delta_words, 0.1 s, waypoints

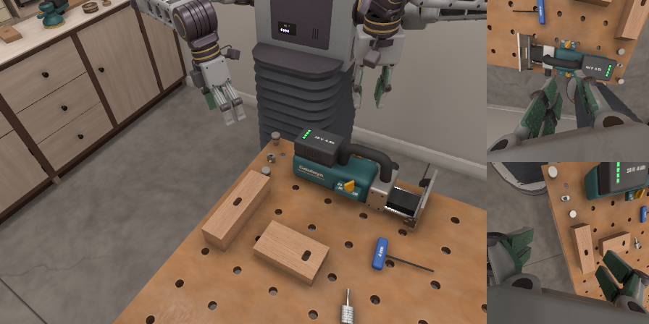R -91 519 688, 17 97 -17, 42 -23 -88, 112. L 230 452 628, 1 100 0, -99 1 13, 34. Camera 741, -7 71 70, 100 9 0

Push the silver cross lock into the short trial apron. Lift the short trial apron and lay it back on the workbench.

R right 32 down 21 near 70 tipnear 3 cw 19 tipright 11 L left 65 down 12 away 29 ccw 19 tipleft 1
